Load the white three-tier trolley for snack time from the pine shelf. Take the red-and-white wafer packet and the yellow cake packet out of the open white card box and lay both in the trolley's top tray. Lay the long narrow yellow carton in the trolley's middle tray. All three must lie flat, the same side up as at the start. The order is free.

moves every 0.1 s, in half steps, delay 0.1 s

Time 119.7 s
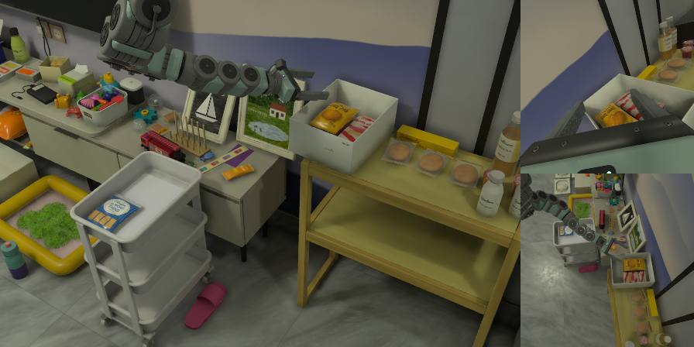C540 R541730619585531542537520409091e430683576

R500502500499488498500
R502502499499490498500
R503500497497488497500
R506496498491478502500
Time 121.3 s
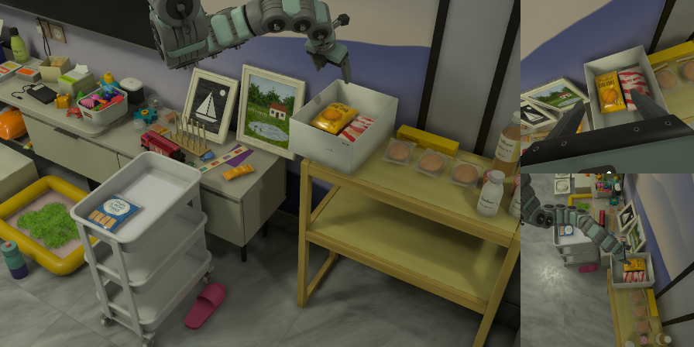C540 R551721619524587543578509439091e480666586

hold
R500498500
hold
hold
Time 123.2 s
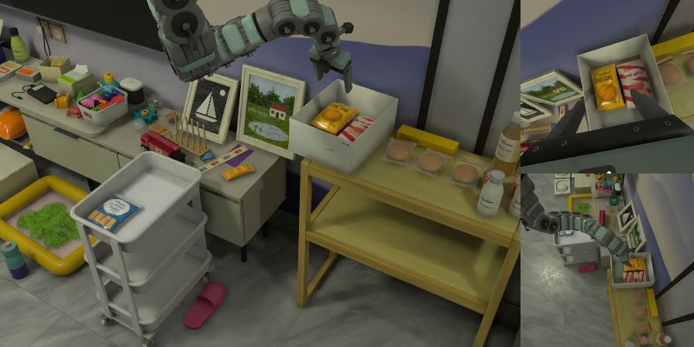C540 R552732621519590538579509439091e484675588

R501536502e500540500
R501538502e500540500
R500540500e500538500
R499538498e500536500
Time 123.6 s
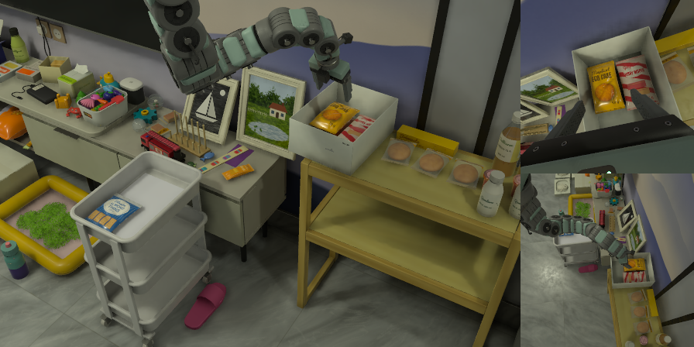C540 R552740621520590538579508439091e484684588

R500530500e501534502
R501518502e501526504
hold
hold
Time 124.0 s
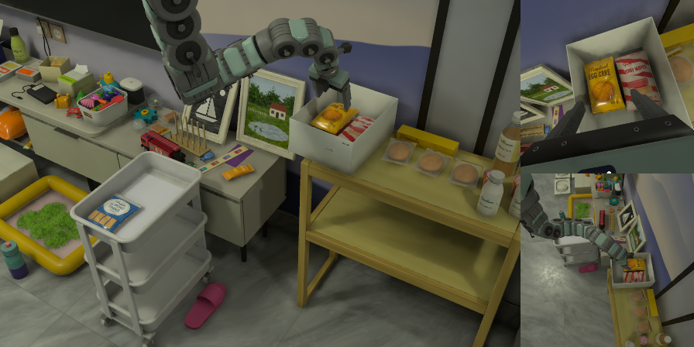C540 R552747621520590538579508439091e484691588

hold
hold
R499502498
R500504500
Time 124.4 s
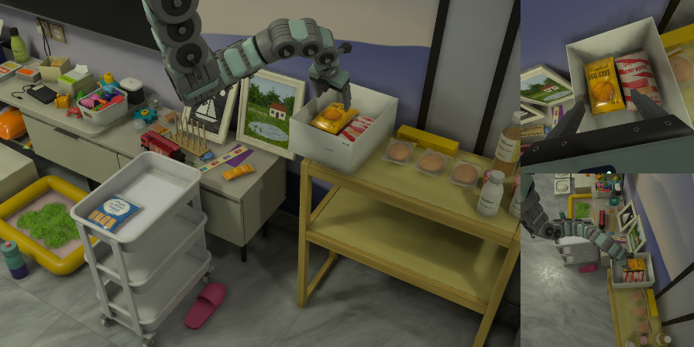C540 R552747621520590538579508439091e484691588

R502520509
R506540519
R510564531
R512578539502498499500
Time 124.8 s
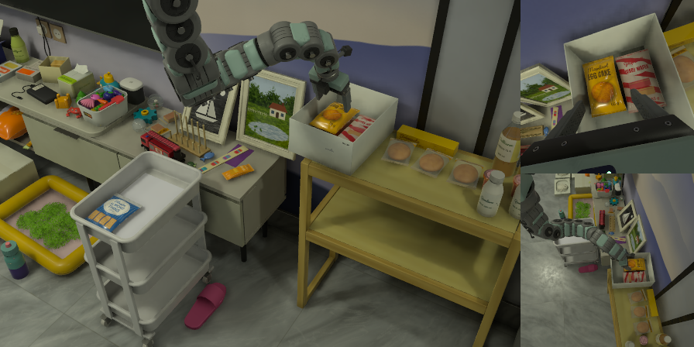C540 R553751623519591538579508439091e485693588

R511574538502498499500
R509562532503498500500
R509548526
R507538520
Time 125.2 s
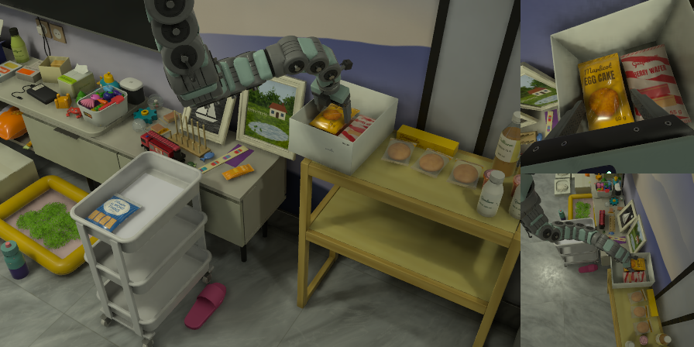C540 R555767630518591538580509440091e489700586

R506530516
R503526513502498499500
R504516507
hold
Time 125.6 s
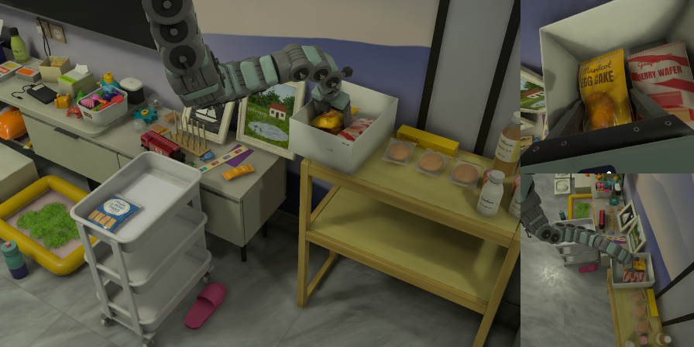C540 R556774634518590539580509441091e492703585

hold
hold
hold
hold
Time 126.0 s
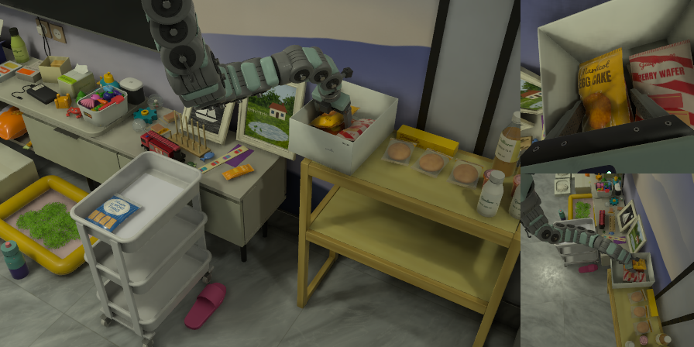C540 R556774634518590539580509441091e492703585

hold
hold
R501502502500500500460
R501502502500500500460
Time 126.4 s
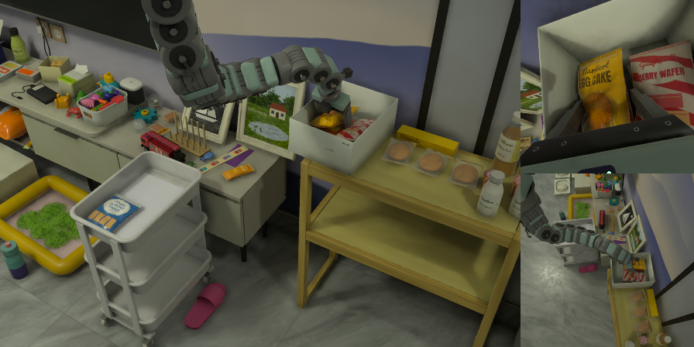C540 R556774634518590539580509441091e492703585

R500502500500500500460
hold
R500502500499500498463
hold
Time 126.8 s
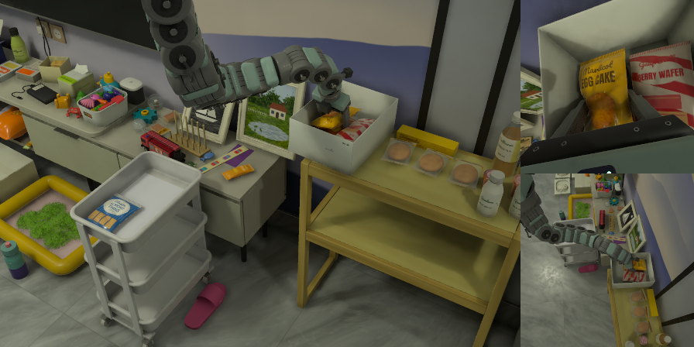C540 R556774634518590539580510441077e492703585

hold
hold
R502502499500500500496
hold
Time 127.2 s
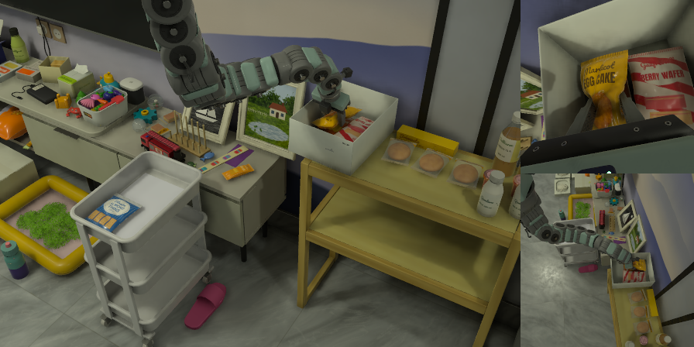C540 R556774635519590539580509441046e491703585

hold
R500500500
hold
hold
R500478497
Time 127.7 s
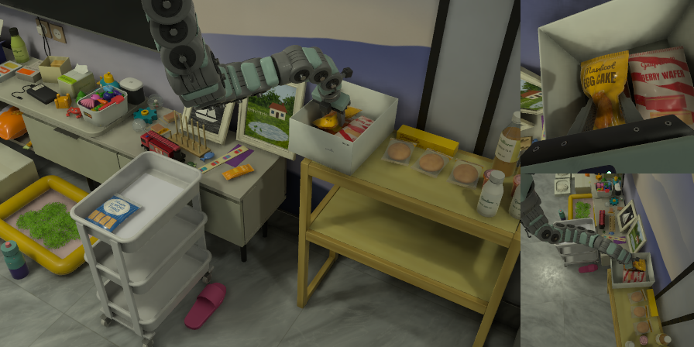C540 R556774635518590539580509441044e492703585

R502450493
R504416492499500498500
R504394489
R502388490
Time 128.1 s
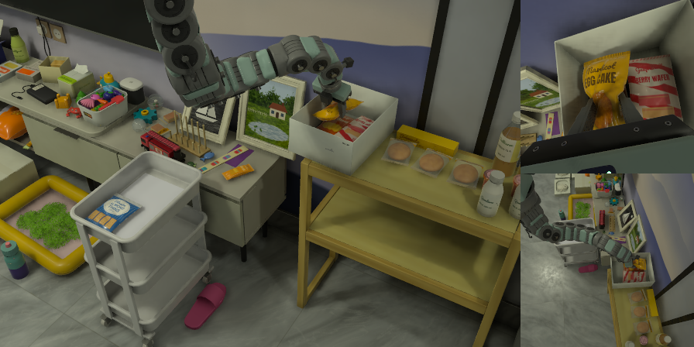C540 R556762633519590539581508442044e490699587

R502400490
R499424493
R502444496e509464513
R502472499
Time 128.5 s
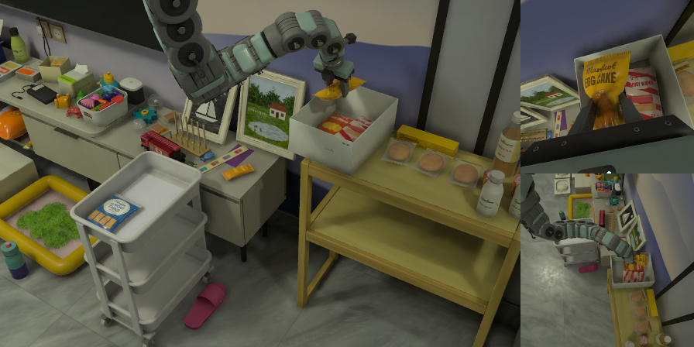C540 R557743630519590539581508441043e490690591

hold
R499500498
hold
hold
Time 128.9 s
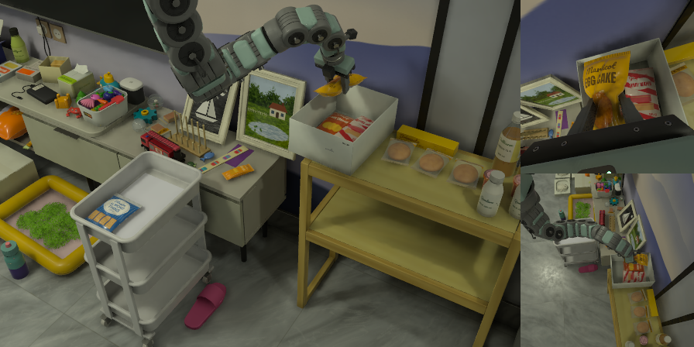C540 R557741630519590539581508441043e491687592

hold
hold
R502500499
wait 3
R482494507502504499500
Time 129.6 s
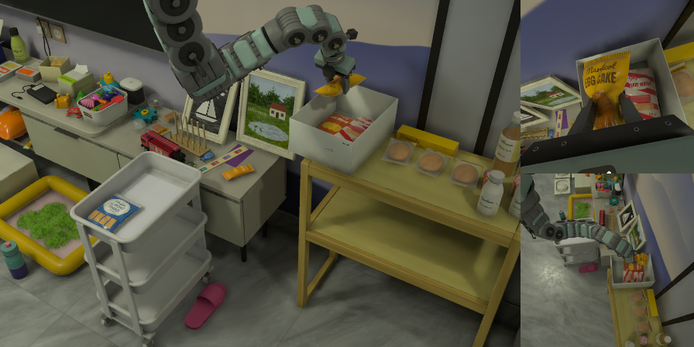C540 R557741630519590539581508441043e491687592

R460488515500510497500
R431488527499514493500
R409490532499514490500
R389498534499508490500
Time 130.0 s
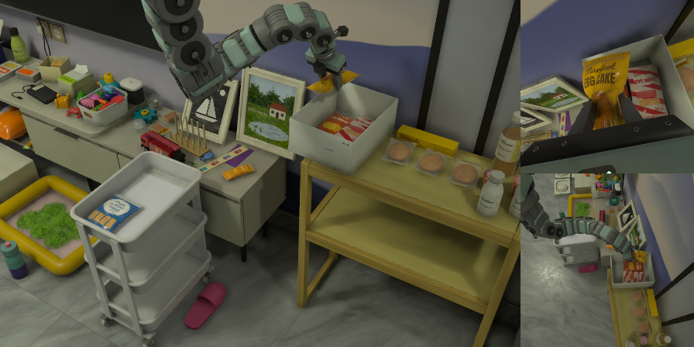C540 R549739633523590538577507437043e480686595

R380506531499502490500e362502504
R373518527498494491500
R371530521498486491500e381528468
R374538515496478493500e398542451
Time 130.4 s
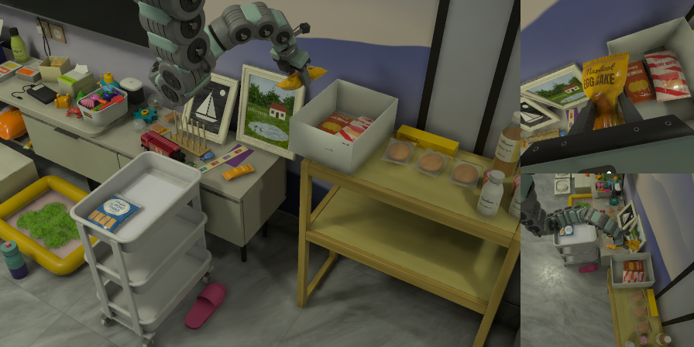C540 R524740639529588537577502436043e452687595

R374546510498472494500
R376554508499466496500
R378560504500462497500
R380566497500456500500
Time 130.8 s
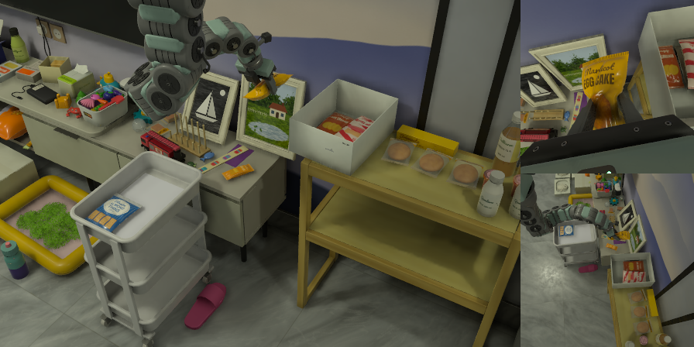C540 R498749642526587542588497452043e432695584

R383566495500452500500
R387572491500450500500e474544433
R384574491500448500500e480544436
R385576488500448500500
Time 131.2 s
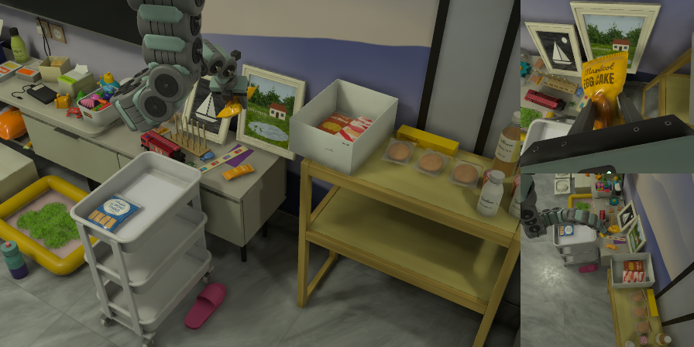C540 R473764641511587548599497484043e423703570

R383574489500448503500
R388574485500446503500
R386572484500444503500
R385572482498444504500
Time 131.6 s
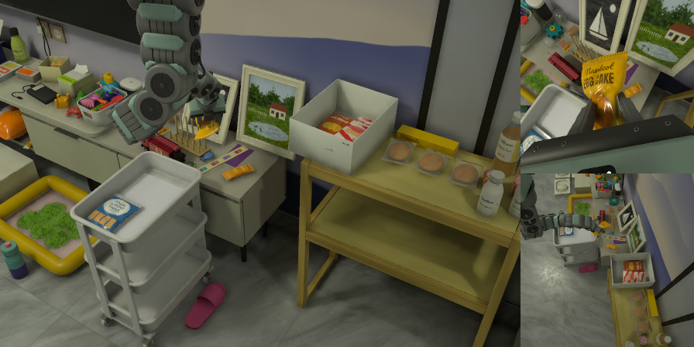C540 R448780638492587548597497522043e421712559

R387572481495444507500e509536495
R390572478494444508500e513534512
R397568477491444508500
R414562473484446509500
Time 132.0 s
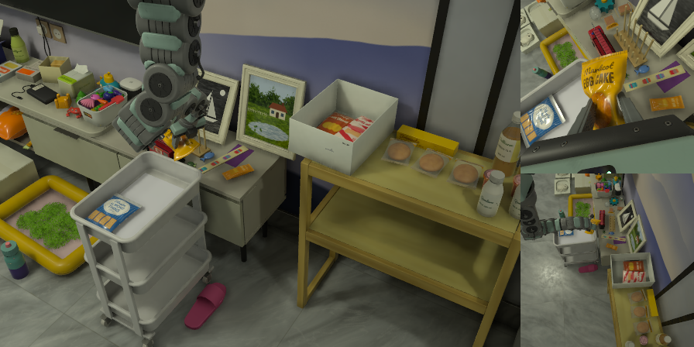C540 R424796634471588537580502559043e422720558

R434564469480452507500
R461582478484468506500
R478602487490480503500
R496602493
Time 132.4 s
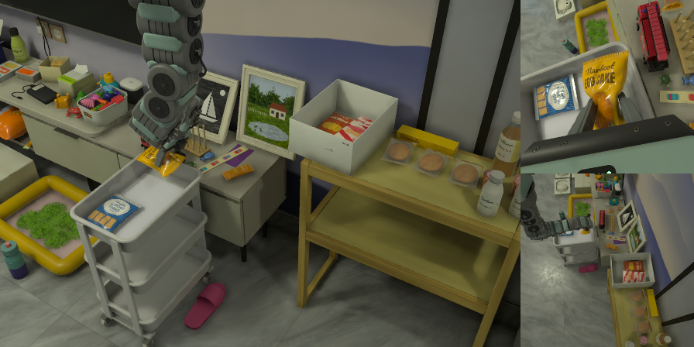C540 R408812628458589515556513582043e428726567

R504586499497498500500
R507564499
R507542505
R505532503
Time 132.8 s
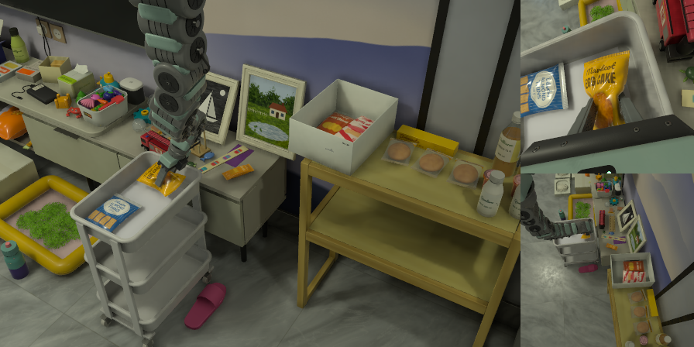C540 R407831627457590510553516583043e438732575

R507526502
R504516499
hold
hold
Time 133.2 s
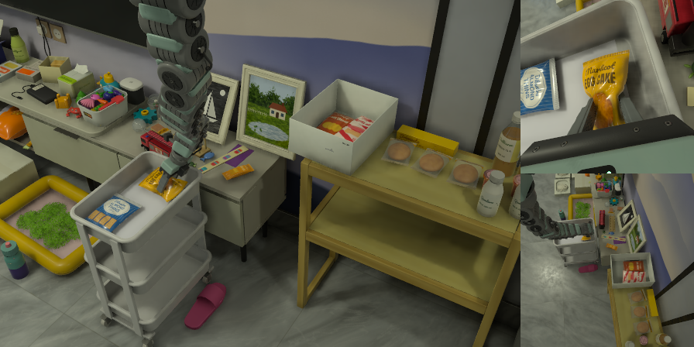C540 R408837627457590510553516583043e442733579

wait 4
R500500500500500500540
R500500500500500500540
R500500500500500500540
R500500500500500500540
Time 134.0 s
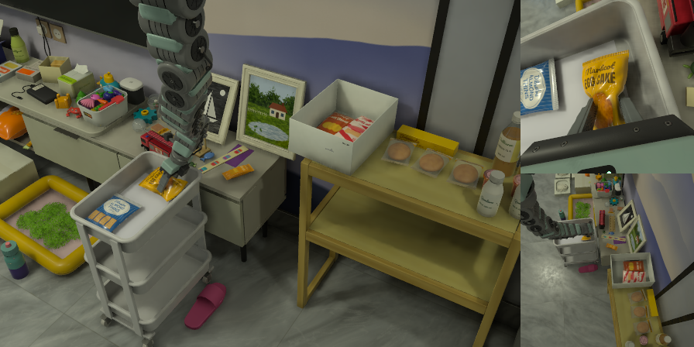C540 R408837627457590510553516583045e442733579

R500500500500500500540
R500500500500500500535
hold
hold
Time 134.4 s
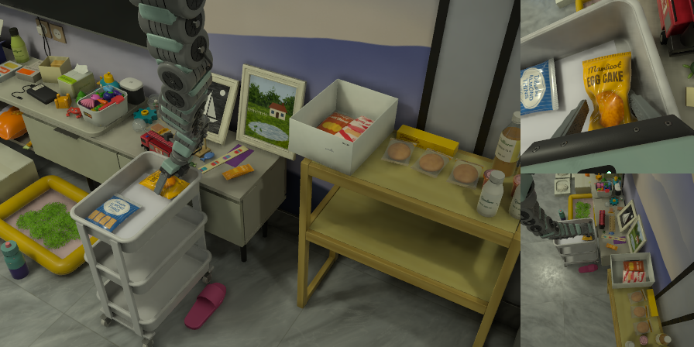C540 R408837627457590510553516583082e442733579

hold
hold
hold
R500486500
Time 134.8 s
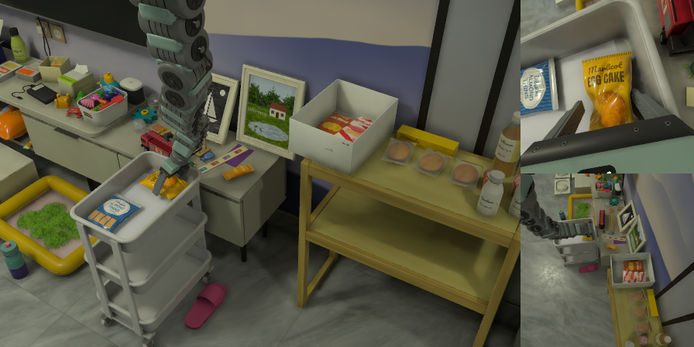C540 R408837627457590510553516583094e442733579

R502466499
R503444497
R506428495
R507424496
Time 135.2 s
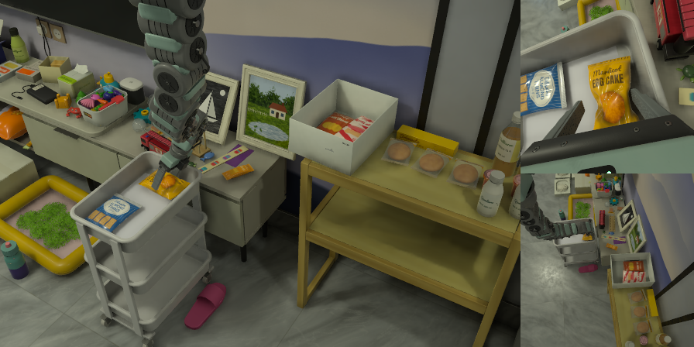C540 R409828627457590511553516583094e437732574

R507432496
R518432500503506500500
R536428506503512500500
R561422514504522499500
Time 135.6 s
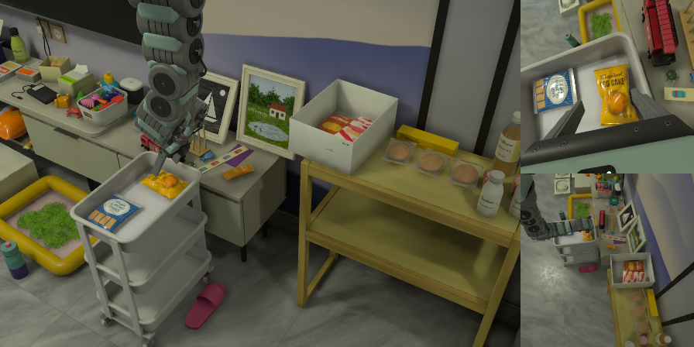C540 R412812627457589514556514582094e431728567

R586416530509532498500
R598418532510538497500
R605422534510540497500
R612422536509544495500
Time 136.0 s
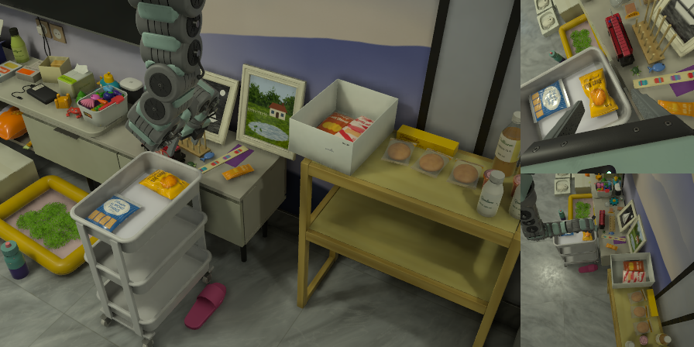C540 R430794632464589529574508567094e431722562

R617426532508546494500
R616428525506546495500
R619430520505546496500
R625432514505546496500
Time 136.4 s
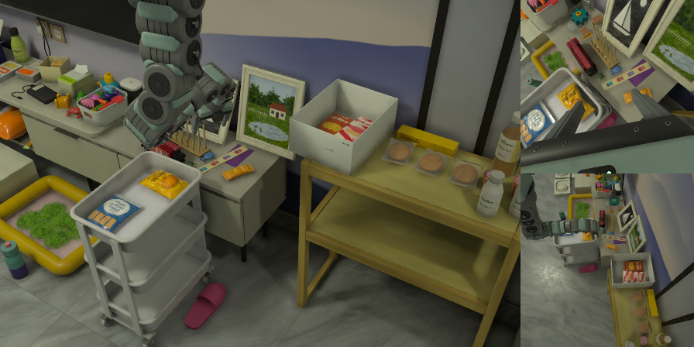C540 R454778638479588543592502540094e434717564

R625434512503546497500
R627434508503548497500e530470538
R627432508502548499500
R625436502502546499500
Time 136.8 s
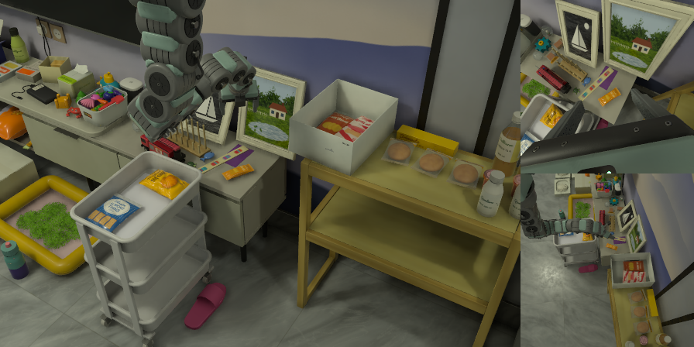C540 R477766640494587549599500512094e440712569

R628438496502546499500
R628442491502546499500
R630446486499544498500
R630456474499540498500e553460550
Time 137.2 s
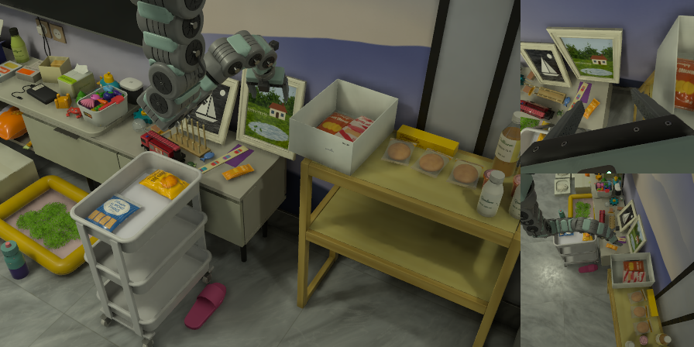C540 R507752639513586549597500474094e450706578

R632464464497538497500e545440559
R626476453495532497500e553440550
R622484443492528496500e570464527
R619494433492522496500e583490505
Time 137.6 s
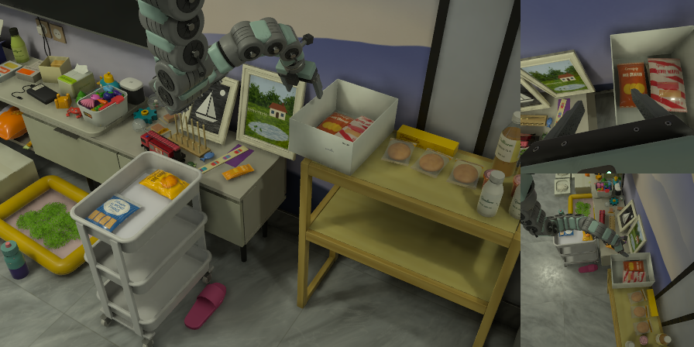C540 R534745631526587542587498451094e461696589

R614504424490518498500e587504489
R598512427490512498500e584508481
R582514436492508499500
R560514447494504500500
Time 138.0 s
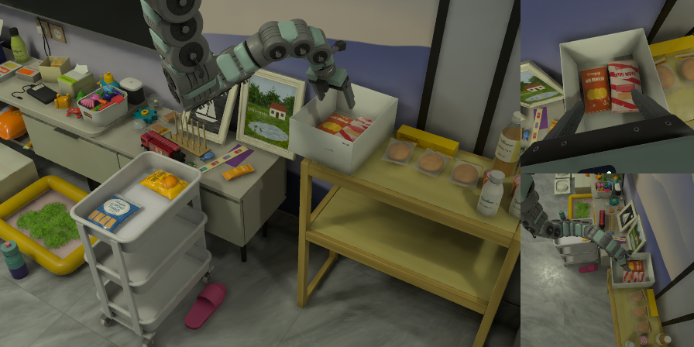C540 R557746616531589532581493441094e479695588

R540510464496502498500
R520506480
hold
hold
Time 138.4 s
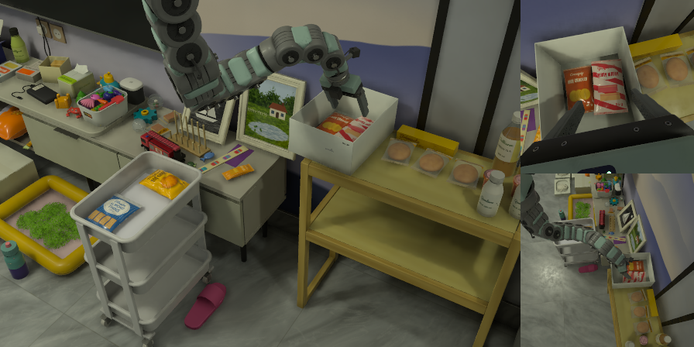C540 R564748610532590529580491440094e488696584

hold
R500500500498500501500
hold
R501506502500502500506
R506524508500508500500
